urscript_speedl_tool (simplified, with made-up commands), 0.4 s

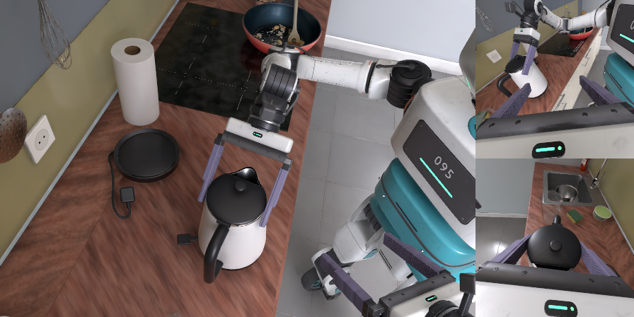R 50 662 410, -28 68 -68, -92 1 38, 120. L 273 624 309, -36 45 82, 93 7 37, 128. Camera 879, 7 78 63, 100 -9 0

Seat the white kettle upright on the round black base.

right: speedl(in_tool([0.023, 0.000, -0.019, 0.00, 0.01, -0.01]), a=5)
right: rq_move(36)
left: speedl(in_tool([0.000, 0.000, 0.000, 0.00, 0.00, 0.00]), a=5)
left: rq_move(0)
